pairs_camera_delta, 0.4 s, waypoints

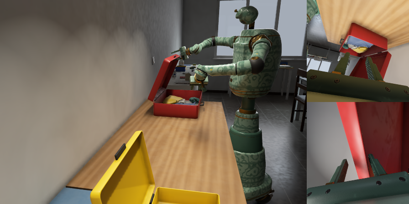R 181 -409 2169, -92 23 32, 29 94 18, 55. L 284 -94 1619, -2 41 91, -100 1 -3, 43. Base. Camera 621, -1 -97 -26

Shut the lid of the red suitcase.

R: position x=-5 y=+7 z=+4 rotation rx=-3.4 ry=+3.7 rz=-11.8 grip=+3 | L: position x=+0 y=+0 z=+0
